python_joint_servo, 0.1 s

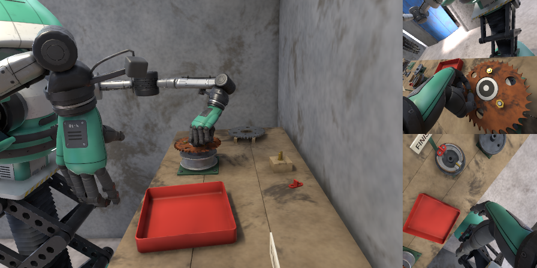R joints 90 77 -56 101 -77 110 -62, 451 -336 1045, 1 74 -67, -1 -67 -74, 96, tips 15 -12 123, 21 106 124, 4 106 125, -13 107 122, -28 104 102. L joints 98 18 -88 47 123 -100 -104, 567 92 909, 0 0 -100, 71 70 0, 3, tips 17 -33 106, 18 -59 108, 6 -43 74, -10 -41 66, -21 -39 60. Torso joints 200. Base. Camera 654 -775 1249, -10 94 -32, 99 8 -7
right.servo_j([1.577, 1.350, -0.972, 1.755, -1.337, 1.918, -1.084])
right.gripper.move(0.096)
right.move_thumb(0.015, -0.012, 0.123)
right.move_index(0.021, 0.106, 0.124)
right.move_middle(0.004, 0.106, 0.125)
right.move_ring(-0.013, 0.107, 0.122)
right.move_little(-0.028, 0.104, 0.102)
left.servo_j([1.716, 0.319, -1.528, 0.812, 2.149, -1.746, -1.813])
left.gripper.move(0.003)
left.move_thumb(0.017, -0.033, 0.106)
left.move_index(0.018, -0.059, 0.108)
left.move_middle(0.006, -0.043, 0.074)
left.move_ring(-0.010, -0.041, 0.066)
left.move_little(-0.021, -0.039, 0.060)
torso.move(0.200)
base.move(0.000, 0.000, 0.000)

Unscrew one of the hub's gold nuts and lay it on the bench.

right.servo_j([1.578, 1.349, -0.972, 1.756, -1.337, 1.919, -1.082])
left.servo_j([1.719, 0.405, -1.542, 0.935, 2.181, -1.627, -1.658])
left.gripper.move(0.004)
left.move_thumb(0.018, -0.030, 0.106)
left.move_index(0.018, -0.054, 0.108)
